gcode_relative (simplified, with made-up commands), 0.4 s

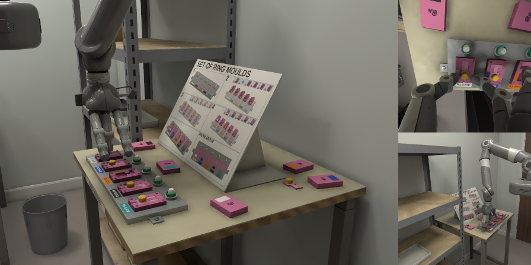R 314 157 49, 0 -4 -100, 2 -100 4, 24, tips 0 -25 176, 30 122 159, 0 23 178, -30 123 159. Base. Camera 95 -827 376, 45 85 -28, 89 -46 0

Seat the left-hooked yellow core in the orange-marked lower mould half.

G91 G1 X0.5 Y-1.9 Z13.4 A0.0 B0.0 C-0.3 S26.1
M100 (thumb) 0.0 -1.0 0.0
M100 (ring) 0.0 0.4 -1.2
